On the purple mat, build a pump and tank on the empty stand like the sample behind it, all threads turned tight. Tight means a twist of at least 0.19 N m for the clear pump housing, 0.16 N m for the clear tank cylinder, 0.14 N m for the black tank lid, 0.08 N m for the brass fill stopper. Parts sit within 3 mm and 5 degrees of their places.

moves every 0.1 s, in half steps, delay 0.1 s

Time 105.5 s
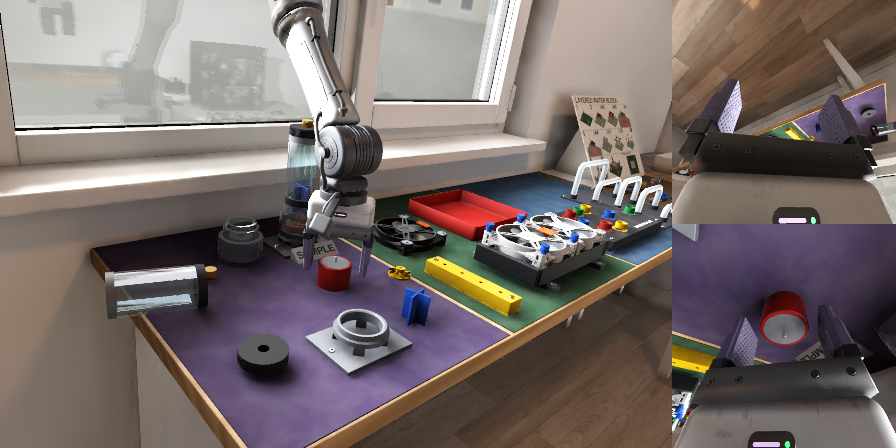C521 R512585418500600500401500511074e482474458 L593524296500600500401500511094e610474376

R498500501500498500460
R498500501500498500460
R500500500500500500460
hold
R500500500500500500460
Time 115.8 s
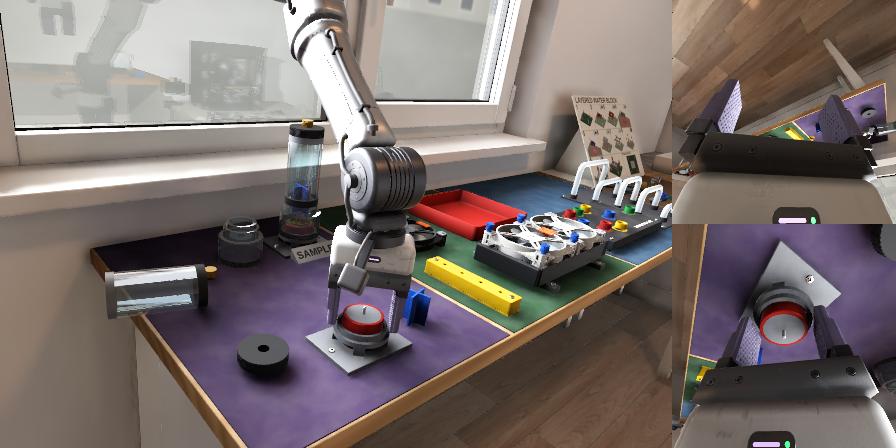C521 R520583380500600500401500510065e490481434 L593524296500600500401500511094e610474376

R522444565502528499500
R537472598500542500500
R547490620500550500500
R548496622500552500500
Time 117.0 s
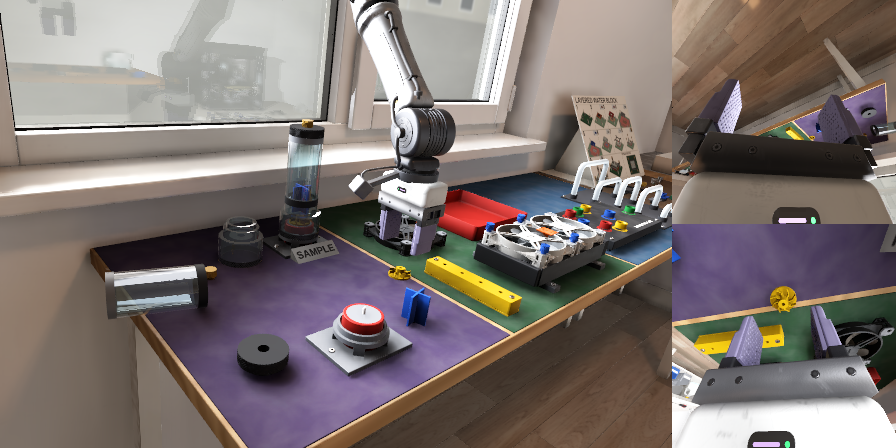C521 R539580431500600500437500578059e512470474 L593524296500600500401500511094e610473376

hold
hold
R502510499
R500524500
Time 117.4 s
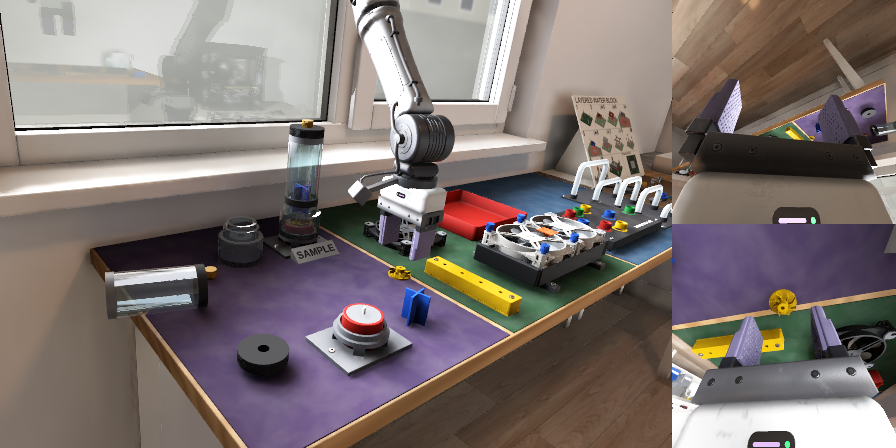C521 R539580431500600501437500578059e513470473 L593524296500600500401500511094e610473376

R499540498
R499546498
R500540500
R500528500
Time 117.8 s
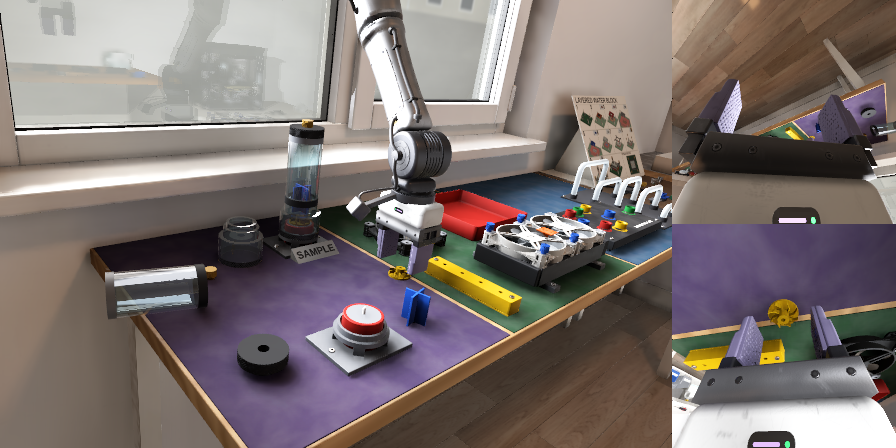C521 R539589431500600500437500578059e515474466 L593524296500600500401500511094e610473376

R501514502
R500504500
hold
hold
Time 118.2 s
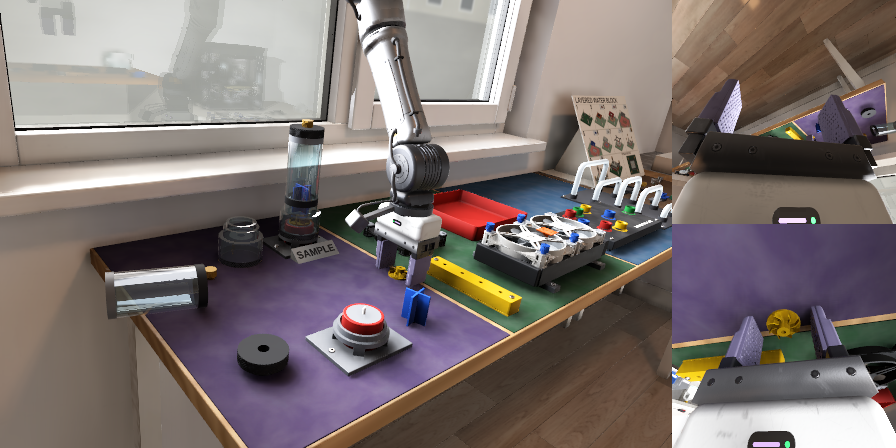C521 R539591431500600501437500578059e516474464 L593524296500600500401500511094e610473376

R500500500500500500460
R500500500500500500460
R500500500500500500460
hold
R500500500500500500460
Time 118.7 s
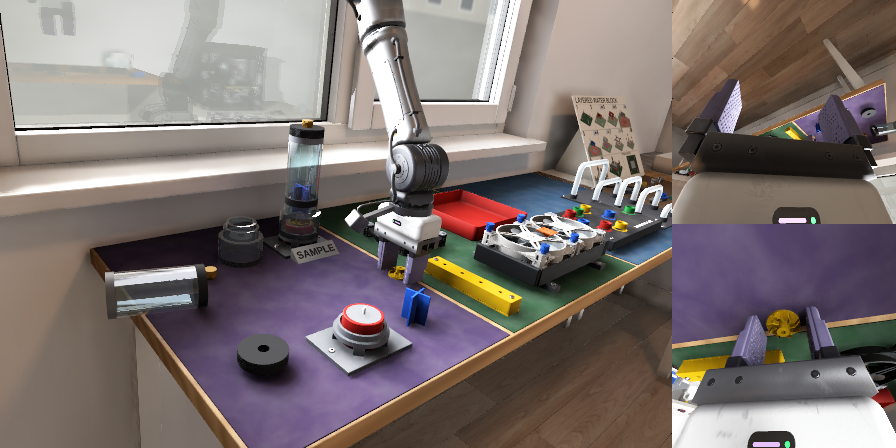C521 R539591431500600500437500578040e516474464 L593524296500600500401500511094e610473376

R500500500500500500460
hold
hold
R500494500
R499468496
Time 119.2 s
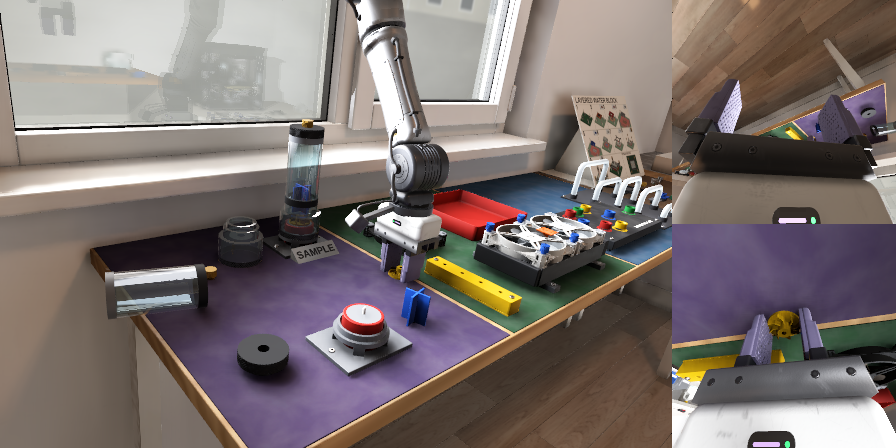C521 R539591431500600500437500578035e515474464 L593524296500600500401500511094e610473376

R495438489e474480549
R484428463
R473434433
R466454408
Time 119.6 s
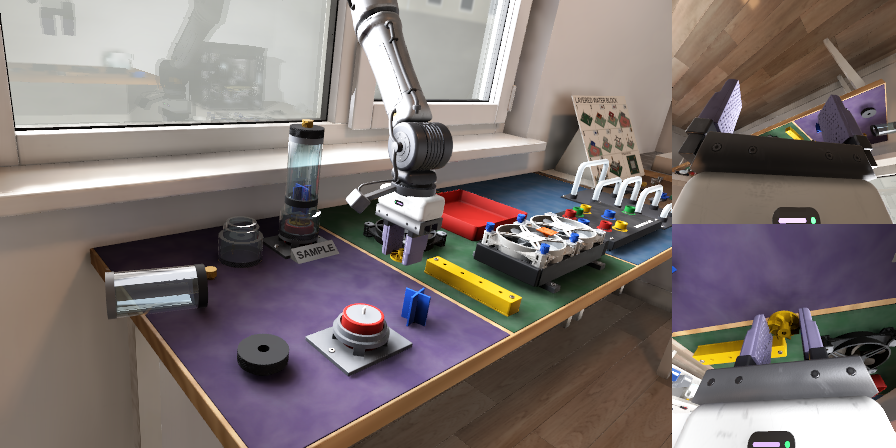C521 R537579426500600501437500578035e510471471 L593524296500600500401500511094e610474376

R464472398
R461482395
R460482393e472524441
R459482395e471524438
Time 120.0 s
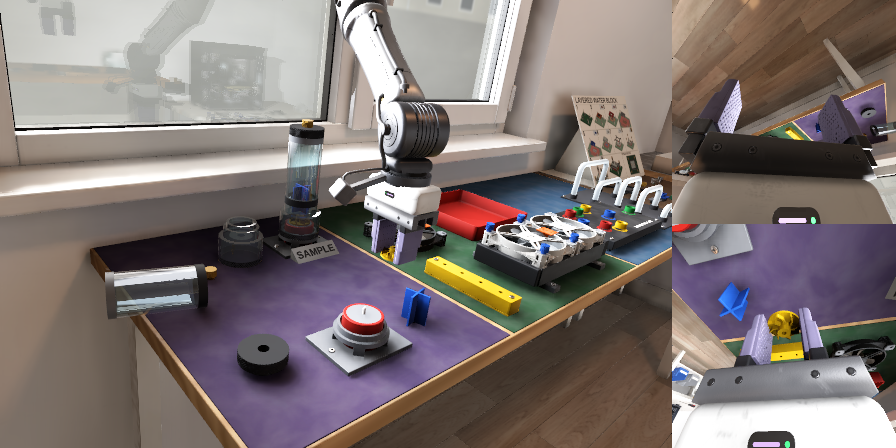C521 R530573405500600501437500578035e505476461 L593524296500600500401500511094e610474376

R461484397e476522434
R464494406
R469506417
R479522448498500501500
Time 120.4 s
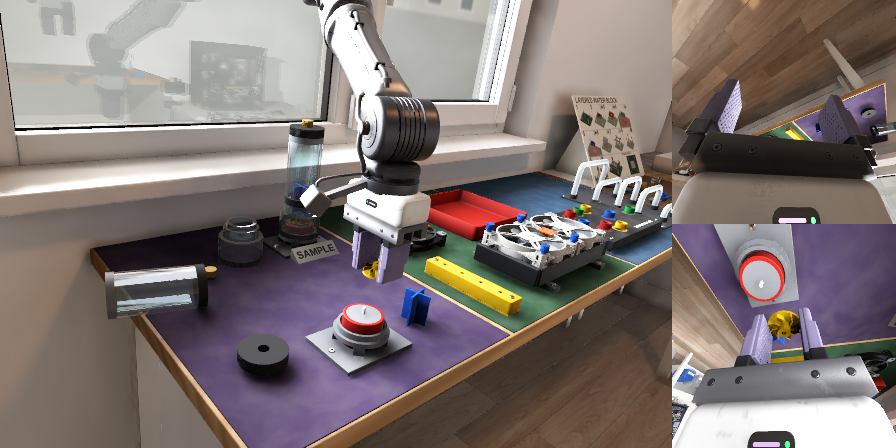C521 R522571384500600501437500578035e501480447 L593524296500600500401500511094e610474376

R492530477
R499524498
hold
hold
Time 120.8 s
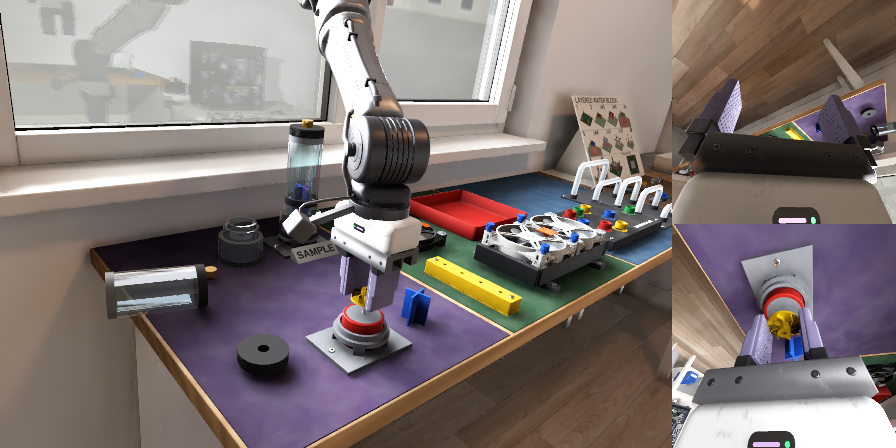C521 R520576379500600500437500578035e501481443 L593524296500600500401500511094e610474376

hold
R500506500
R498514501
R499514498
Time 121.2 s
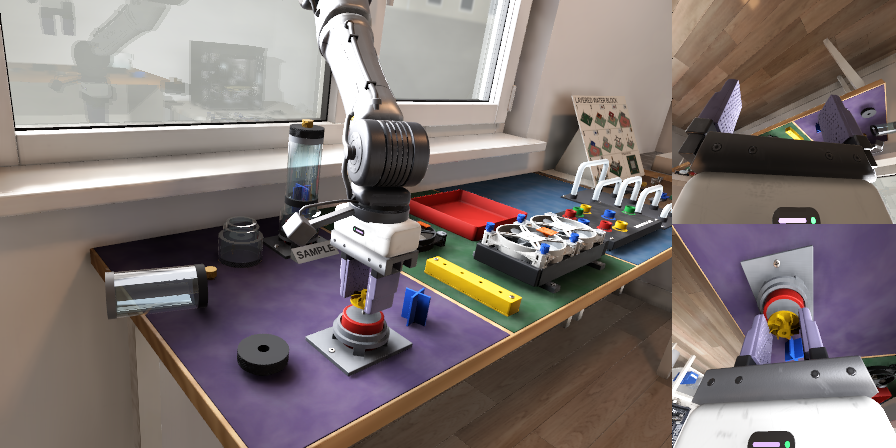C521 R520577379500600500437500578035e502481442 L593524296500600500401500511094e610474376

R500510500
hold
R500502500
hold
hold
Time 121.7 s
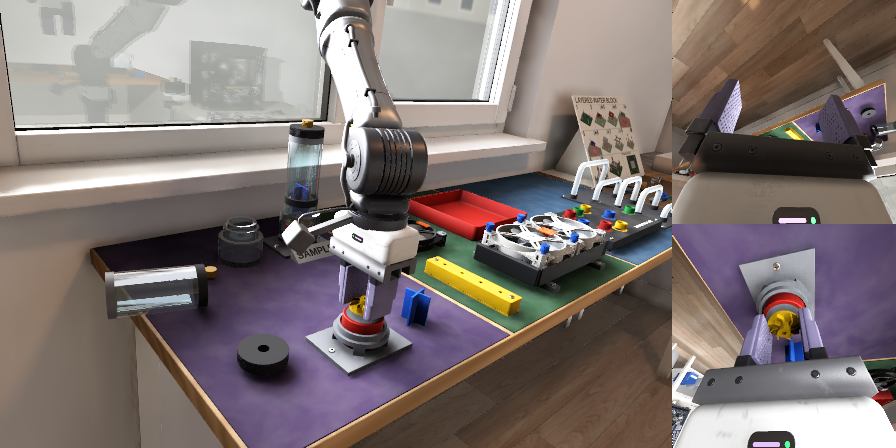C521 R520578379500600500437500578035e502481441 L593524296500600500401500511094e610474376

R500508500
R500514500
R500520500
R500522500
R500522500
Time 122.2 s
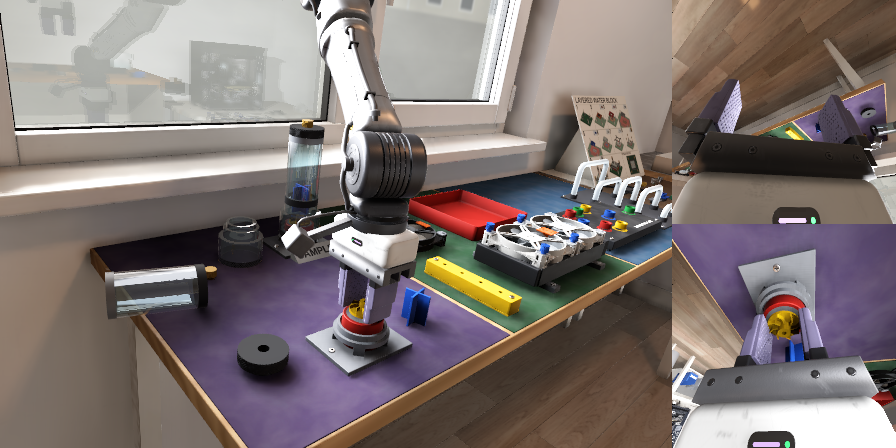C521 R520580379500600500437500578035e503482439 L593524296500600500401500511094e610474376

R500522500
hold
hold
hold
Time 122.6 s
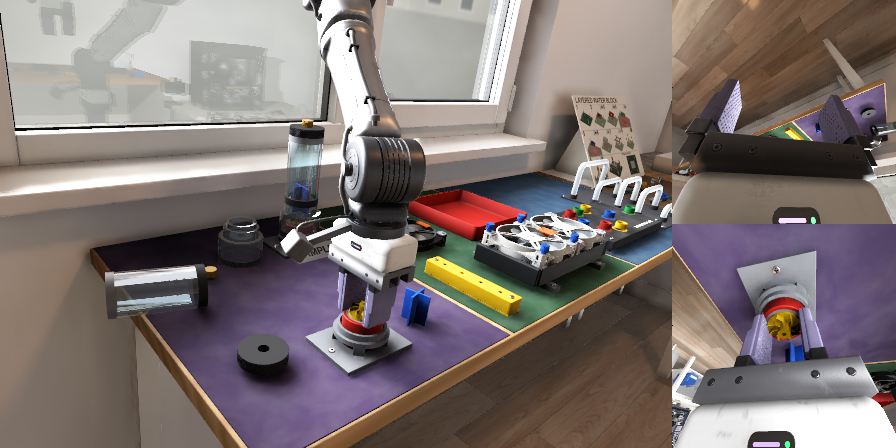C521 R520581379500600500437500578035e503482439 L593524296500600500401500511094e610474376

R500508500
R500496500
R500494500
hold
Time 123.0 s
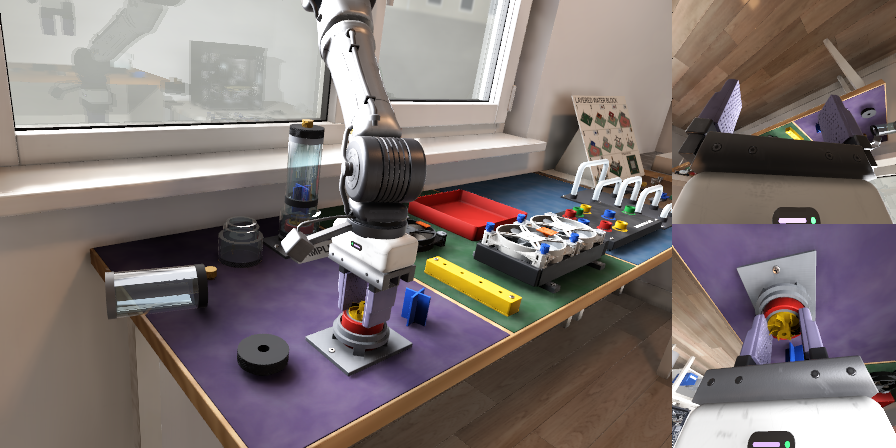C521 R520580379500600500437500578035e503482440 L593524296500600500401500511094e610474376

hold
hold
R500502500
R500504500
hold
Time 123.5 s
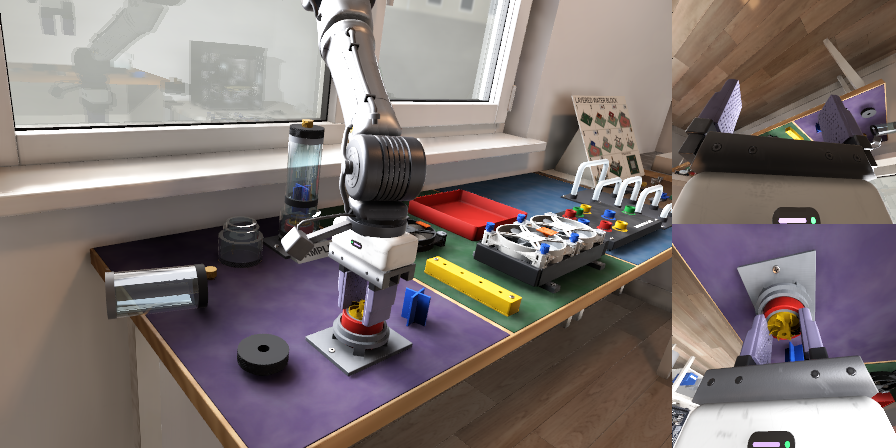C521 R520581379500600500437500578035e503482439 L593524296500600500401500511094e610474376

hold
R500500500500500500515
hold
hold
hold
